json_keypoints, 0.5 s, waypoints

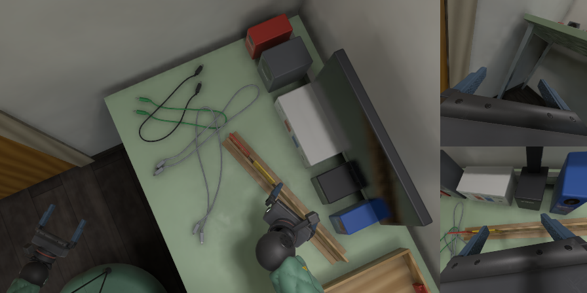R 727 -368 943, 65 -11 -75, -26 -96 -8, 110. L 408 241 625, 100 0 -7, 1 -99 17, 110. Base. Camera 597 -188 2133, 15 5 -99, 42 -91 2
{"right": {"points": [649.4, -354.7, 1033.7, 744.2, -305.4, 948.8, 710.4, -430.5, 938.0]}, "left": {"points": [288.4, 241.2, 634.0, 408.7, 176.9, 636.4, 407.4, 305.0, 614.5]}, "base": [0.0, 0.0, 0.000]}

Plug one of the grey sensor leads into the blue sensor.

{"right": {"points": [641.6, -374.4, 1022.1, 731.2, -334.0, 927.5, 691.3, -457.7, 926.1]}, "left": {"points": [288.5, 241.5, 633.6, 408.9, 177.2, 636.1, 407.5, 305.3, 614.1]}}
